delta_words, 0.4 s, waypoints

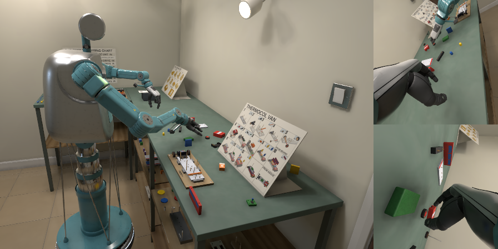R 102 558 1377, 79 61 -7, 9 0 100, 26, tips 15 19 125, 15 75 126, 6 43 74. L -204 489 1653, 0 100 0, -89 0 45, 24, tips 15 -19 124, 15 -74 126, 6 -44 74. Base. Camera 600, 1 35 94, 100 -4 0

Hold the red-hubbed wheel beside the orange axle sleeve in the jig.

R right 1 down 7 away 7 ccw 4 tipright 2 close 1t500500500i500500500m500500501 L open 1t500500500i500500500m500501500
